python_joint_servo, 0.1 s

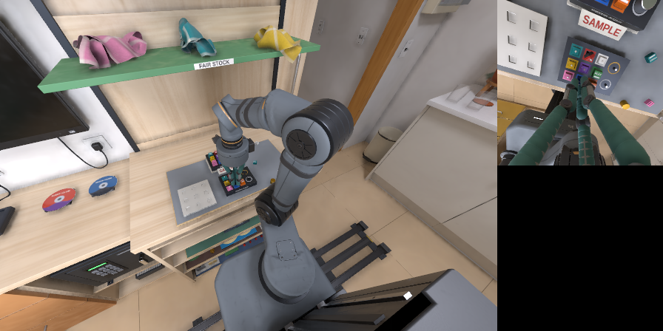R joints 17 -37 -15 128 -22 79 115, 388 22 59, 1 0 -100, 89 -45 1, 7. Torso joints 609. Base. Head -24 48. Camera 10 136 582, 61 -28 -74, -41 -91 0
arm.servo_j([0.289, -0.646, -0.260, 2.232, -0.388, 1.370, 2.006])
arm.gripper.move(0.007)
torso.move(0.609)
base.move(0.000, 0.000, 0.000)
head.move(-0.423, 0.833)

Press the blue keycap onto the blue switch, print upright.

arm.servo_j([0.293, -0.635, -0.251, 2.165, -0.411, 1.445, 1.985])
arm.gripper.move(0.022)
